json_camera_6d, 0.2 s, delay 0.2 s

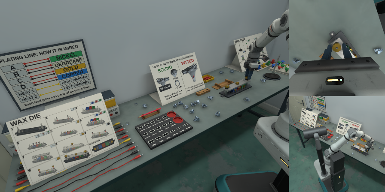R 795 -149 1224, 9 84 53, -10 53 -84, 35. Base. Camera 670, -9 -85 -53
{"arm": {"position": [0.795, -0.149, 1.224], "rotation": [0.991, -0.021, -0.131, -0.099, 0.535, -0.839], "gripper": 0.035}, "base": [0.000, 0.000, 0.000]}

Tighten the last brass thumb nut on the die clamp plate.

{"arm": {"position": [0.794, -0.149, 1.224], "rotation": [0.654, -0.452, 0.607, 0.751, 0.289, -0.594], "gripper": 0.035}, "base": [0.000, 0.000, 0.000]}
